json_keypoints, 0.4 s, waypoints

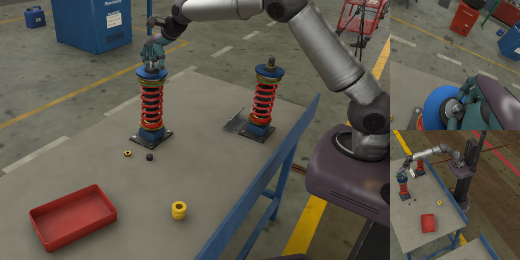R 754 9 1027, -4 17 -98, 97 -23 -8, 21, tips 16 22 106, 17 72 108, 6 43 74, -10 40 66, -22 39 59. Base. Camera 65 869 1502, 42 -72 -55, -84 -54 7
{"arm": {"points": [759.5, -11.3, 1145.4, 734.6, 13.6, 1028.9, 774.0, 4.5, 1025.6], "thumb": [16.4, 22.1, 105.9], "index": [16.6, 71.9, 107.7], "middle": [6.0, 43.5, 74.3], "ring": [-9.7, 40.0, 66.0], "little": [-21.5, 39.2, 59.5]}, "base": [0.0, 0.0, 0.000]}

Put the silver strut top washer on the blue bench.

{"arm": {"points": [759.4, -10.9, 1143.5, 740.7, 12.6, 1026.4, 767.6, 6.3, 1024.2], "thumb": [17.5, 34.2, 106.4], "index": [17.0, 69.4, 107.6], "middle": [6.0, 43.5, 74.4], "ring": [-9.7, 39.9, 66.6], "little": [-21.4, 39.3, 59.5]}, "base": [-0.1, 0.1, 0.000]}
